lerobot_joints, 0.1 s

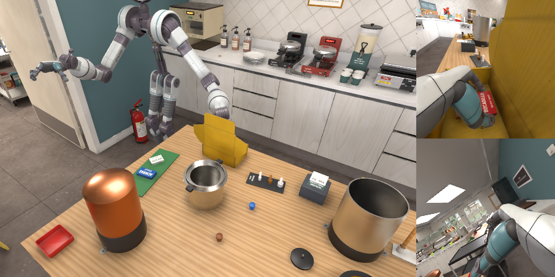R joints 52 4 -29 91 17 -36 72, 866 149 478, 41 87 -27, 89 -31 34, 119, tips 21 -14 152, 30 130 154, 6 130 155. L joints -8 36 45 77 26 -40 68, 377 959 39, 62 3 -78, 5 -100 0, 43, tips 20 -16 153, 21 -102 155, 9 -56 79. Torso joints 555. Base. Camera 1383 1617 1000, -64 -50 -58, -61 79 0
{"right_j1.pos": 52.1, "right_j2.pos": 4.0, "right_j3.pos": -29.0, "right_j4.pos": 90.7, "right_j5.pos": 16.9, "right_j6.pos": -35.7, "right_j7.pos": 72.1, "right_grip.pos": 100, "right_thumb_x.pos": 21.4, "right_thumb_y.pos": -13.6, "right_thumb_z.pos": 151.9, "right_index_x.pos": 29.9, "right_index_y.pos": 129.6, "right_index_z.pos": 153.6, "right_middle_x.pos": 5.8, "right_middle_y.pos": 130.3, "right_middle_z.pos": 154.5, "left_j1.pos": -7.7, "left_j2.pos": 35.9, "left_j3.pos": 45.4, "left_j4.pos": 77.1, "left_j5.pos": 26.0, "left_j6.pos": -40.0, "left_j7.pos": 67.9, "left_grip.pos": 36, "left_thumb_x.pos": 20.3, "left_thumb_y.pos": -15.6, "left_thumb_z.pos": 153.0, "left_index_x.pos": 21.2, "left_index_y.pos": -101.7, "left_index_z.pos": 154.6, "left_middle_x.pos": 8.9, "left_middle_y.pos": -55.5, "left_middle_z.pos": 78.8, "t1.pos": 554.8, "forward.pos": 0.0, "left.pos": 0.0, "turn_left.pos": 0.0}

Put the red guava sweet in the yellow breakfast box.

{"right_j1.pos": 52.1, "right_j2.pos": 4.0, "right_j3.pos": -29.0, "right_j4.pos": 90.7, "right_j5.pos": 16.9, "right_j6.pos": -35.7, "right_j7.pos": 72.1, "right_grip.pos": 100, "right_thumb_x.pos": 21.2, "right_thumb_y.pos": -13.5, "right_thumb_z.pos": 151.9, "right_index_x.pos": 30.0, "right_index_y.pos": 129.5, "right_index_z.pos": 153.6, "right_middle_x.pos": 5.7, "right_middle_y.pos": 130.2, "right_middle_z.pos": 154.5, "left_j1.pos": -7.7, "left_j2.pos": 35.9, "left_j3.pos": 45.4, "left_j4.pos": 77.0, "left_j5.pos": 25.9, "left_j6.pos": -40.0, "left_j7.pos": 67.9, "left_grip.pos": 38, "left_thumb_x.pos": 20.7, "left_thumb_y.pos": -13.6, "left_thumb_z.pos": 153.0, "left_index_x.pos": 21.2, "left_index_y.pos": -104.2, "left_index_z.pos": 154.6, "left_middle_x.pos": 8.9, "left_middle_y.pos": -55.6, "left_middle_z.pos": 78.7, "t1.pos": 554.8, "forward.pos": -0.1, "left.pos": -0.1, "turn_left.pos": 0.0}
